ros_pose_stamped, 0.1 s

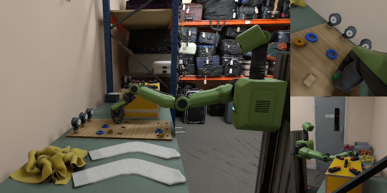R 760 -17 28, 0 0 -100, 96 26 0, 4, tips 15 32 124, 16 59 125, 6 43 70, -10 40 62. Base. Camera 373 938 391, 22 -95 -20, -97 -22 0
pose: {position: {x: 0.7602, y: -0.0168, z: 0.0281}, orientation: {x: -0.607, y: -0.795, z: 0.001, w: 0.002}}
gripper: {position: 0.0042}
thumb: {thumb_x: 0.0149, thumb_y: 0.0318, thumb_z: 0.1238}
index: {index_x: 0.0163, index_y: 0.0587, index_z: 0.1250}
middle: {middle_x: 0.0063, middle_y: 0.0433, middle_z: 0.0700}
ring: {ring_x: -0.0101, ring_y: 0.0404, ring_z: 0.0616}
base: {forward: 0.0000, left: 0.0000, turn_left: 0.000}

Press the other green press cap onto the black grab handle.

pose: {position: {x: 0.7602, y: -0.0169, z: 0.0390}, orientation: {x: -0.607, y: -0.795, z: 0.001, w: 0.001}}
gripper: {position: 0.0000}
thumb: {thumb_x: 0.0170, thumb_y: 0.0511, thumb_z: 0.1170}
index: {index_x: 0.0192, index_y: 0.0393, index_z: 0.1172}
middle: {middle_x: 0.0063, middle_y: 0.0433, middle_z: 0.0670}
ring: {ring_x: -0.0101, ring_y: 0.0404, ring_z: 0.0586}
